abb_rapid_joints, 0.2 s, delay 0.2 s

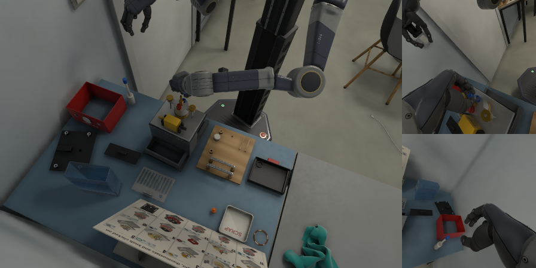R joints 55 13 -49 128 -1 -85 13, 458 -272 411, 25 -7 -97, 93 -25 26, 29, tips 15 24 124, 24 69 126, 7 69 125, -10 40 66, -21 39 60. L joints 19 55 -75 65 91 -70 -71, 463 -29 269, -3 -7 -100, 27 96 -8, 4, tips 15 -36 124, 24 -54 125, 6 -57 125, -10 -43 56, -22 -42 51. Torso joints 810. Base. Camera 898 404 1068, -38 -30 -88, -67 74 4
T_ROB_R: MoveAbsJ [54.5,12.7,-49.4,128.1,-1.2,-85.4,13.3], vmax, fine, tool0;
T_ROB_R: g_MoveTo 29.4;
T_ROB_R: Set_thumb [15.2,24.5,124.4];
T_ROB_R: Set_index [23.8,68.8,125.6];
T_ROB_R: Set_middle [6.7,68.8,125.5];
T_ROB_R: Set_ring [-9.8,40.5,65.8];
T_ROB_R: Set_little [-21.2,38.8,59.9];
T_ROB_L: MoveAbsJ [19.0,54.6,-75.5,65.4,91.2,-70.4,-70.9], vmax, fine, tool0;
T_ROB_L: g_MoveTo 4.1;
T_ROB_L: Set_thumb [14.6,-36.5,123.5];
T_ROB_L: Set_index [23.7,-54.4,125.4];
T_ROB_L: Set_middle [5.7,-56.7,125.2];
T_ROB_L: Set_ring [-9.9,-42.9,55.6];
T_ROB_L: Set_little [-21.9,-41.9,50.9];
Set_torso [809.6];
Set_base [0.0,0.0,0.0];

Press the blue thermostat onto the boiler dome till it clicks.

T_ROB_R: MoveAbsJ [54.6,12.7,-49.3,128.1,-1.1,-85.4,13.2], vmax, fine, tool0;
T_ROB_R: g_MoveTo 29.3;
T_ROB_R: Set_thumb [15.3,24.5,124.4];
T_ROB_R: Set_index [24.0,69.6,125.0];
T_ROB_R: Set_middle [6.8,69.0,125.5];
T_ROB_R: Set_ring [-9.9,40.5,65.8];
T_ROB_R: Set_little [-20.9,38.7,59.9];
T_ROB_L: MoveAbsJ [17.3,53.6,-75.0,62.6,90.7,-68.7,-72.5], vmax, fine, tool0;
T_ROB_L: g_MoveTo 0.0;
T_ROB_L: Set_thumb [15.9,-52.3,117.6];
T_ROB_L: Set_index [21.7,-45.9,122.2];
T_ROB_L: Set_middle [5.5,-47.8,121.0];
T_ROB_L: Set_ring [-10.2,-42.7,55.8];
T_ROB_L: Set_little [-21.5,-41.9,50.9];
